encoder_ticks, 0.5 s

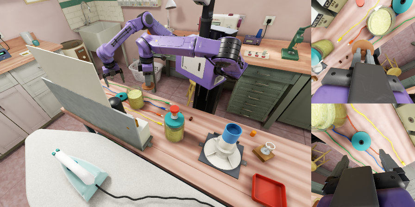R joints 140 12 17 73 4 -85 -40, 593 -236 982, 0 0 -100, 98 -21 0, 94. L joints 133 15 69 84 -19 -101 65, 483 1 1058, 7 -4 -100, -48 -88 0, 17. Torso joints 656. Camera 798 569 1508, -38 -62 -69, -81 59 -8
3646,2181,2237,2881,2091,1085,1588,94,3558,2214,2836,3009,1827,894,2782,17,656

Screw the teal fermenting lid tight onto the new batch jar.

3606,2226,2294,2923,1983,1144,1337,94,3446,1984,2857,2670,1835,832,2650,12,656
